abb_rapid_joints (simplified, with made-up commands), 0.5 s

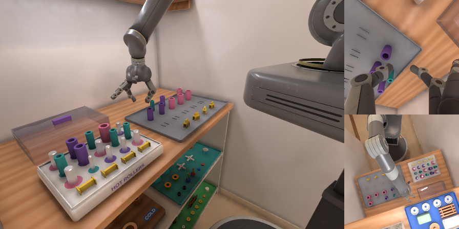R joints -14 49 16 90 -42 41 -18, 660 254 115, 20 -2 -98, 55 83 9, 44, tips 0 -34 175, 30 125 157, 0 33 178, -30 125 157. Torso joints 861. Base. Camera -97 494 392, 79 -44 -43, -49 -87 -2
MoveAbsJ [-14.4,49.4,15.5,90.3,-41.7,40.9,-18.1], v10, fine, tool0;
g_MoveTo 43.9;
Set_thumb [0.0,-34.5,175.5];
Set_index [30.3,124.5,157.2];
Set_middle [0.0,32.8,178.1];
Set_ring [-30.3,124.6,157.0];
Set_torso [861.2];
Set_base [0.0,0.0,0.0];

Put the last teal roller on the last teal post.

MoveAbsJ [-6.1,53.6,15.7,84.6,-40.4,41.0,-26.1], v200, fine, tool0;
g_MoveTo 44.3;
Set_thumb [0.0,-34.6,175.4];
Set_index [30.3,124.4,157.3];
Set_middle [0.0,32.9,178.0];
Set_ring [-30.3,125.0,157.3];
Set_base [0.2,0.0,0.0];
